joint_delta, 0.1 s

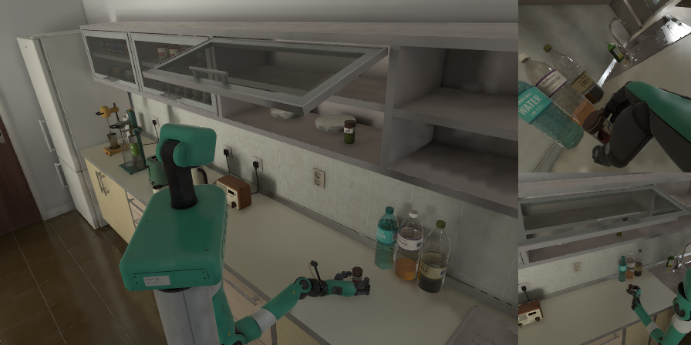R joints 51 1 92 -61 -34 144, 425 -568 48, 70 -65 -29, -68 -73 0, 58, tips 21 19 153, 30 97 155, 5 97 154. Camera -739 -195 1163, 90 1 -45, -3 -100 -7

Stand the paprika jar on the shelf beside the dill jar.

R500500500501500499496t500504500i500497500m500498500
